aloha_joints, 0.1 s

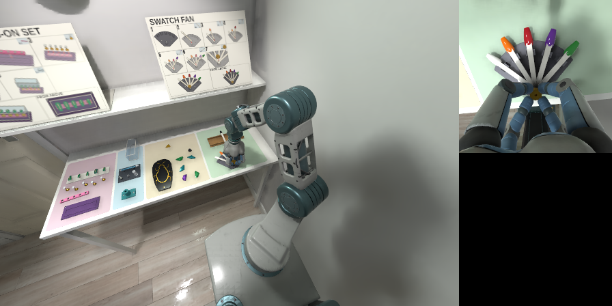R joints 58 -75 24 115 0 42 157, 488 -35 43, 0 0 -100, -76 -65 0, 20, tips 0 -19 158, 20 0 158, 0 20 158, -19 0 158. Torso joints 538. Base. Camera 13 140 725, 61 -19 -77, -30 -95 0
[1.008, -1.306, 0.416, 2.000, -0.005, 0.725, 2.732, 0.12, 0.000, -0.019, 0.158, 0.020, 0.000, 0.158, 0.000, 0.020, 0.158, -0.019, 0.000, 0.158, 0.538, 0.000, 0.000, 0.000]

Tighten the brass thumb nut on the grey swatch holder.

[1.012, -1.310, 0.419, 1.995, -0.004, 0.728, 2.236, 0.19, 0.000, -0.026, 0.157, 0.026, 0.000, 0.157, 0.000, 0.026, 0.157, -0.025, 0.000, 0.157, 0.538, 0.000, 0.000, 0.000]
